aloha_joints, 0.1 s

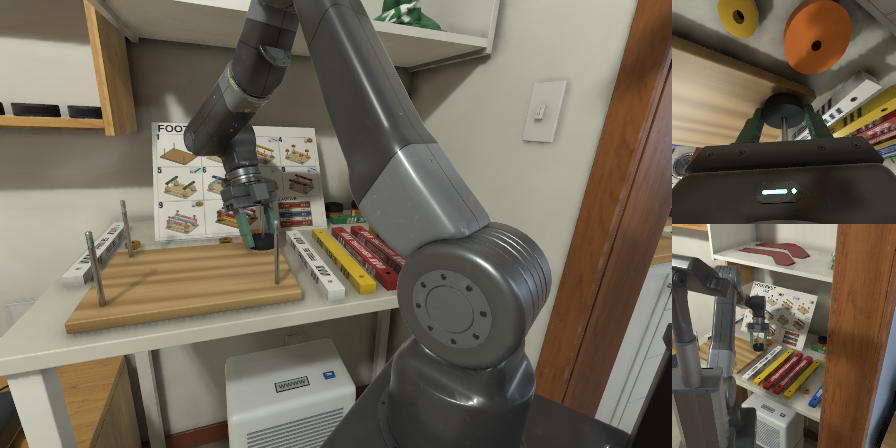R joints 8 45 75 -1 82 -2, 516 -130 37, -39 3 -92, -9 -100 0, 57. Torso joints 431. Base. Camera 12 324 286, 54 -79 -30, -82 -58 4
[0.132, 0.794, 1.314, -0.018, 1.439, -0.039, 0.52, 0.431, 0.000, 0.000, 0.000]

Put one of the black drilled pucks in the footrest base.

[0.131, 0.795, 1.313, -0.019, 1.439, -0.038, 0.66, 0.431, 0.000, 0.000, 0.000]
